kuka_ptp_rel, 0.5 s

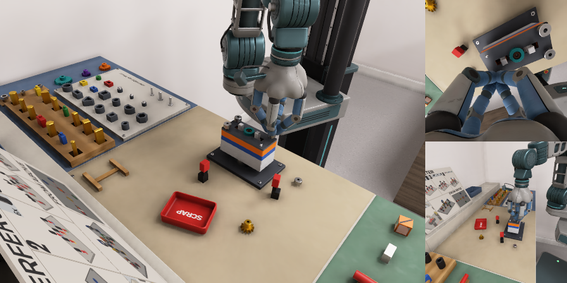R joints -14 -58 4 103 0 72 -149, 329 361 125, 0 0 -100, -76 -65 0, 0, tips 0 -9 157, 9 0 157, 0 9 157, -9 0 157. Torso joints 518. Base. Camera 740 841 537, -38 -71 -60, -89 45 3

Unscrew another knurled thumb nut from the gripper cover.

PTP_REL {A1 -2.93, A2 3.73, A3 -2.08, A4 -0.58, A5 -0.16, A6 2.84, A7 28.86}
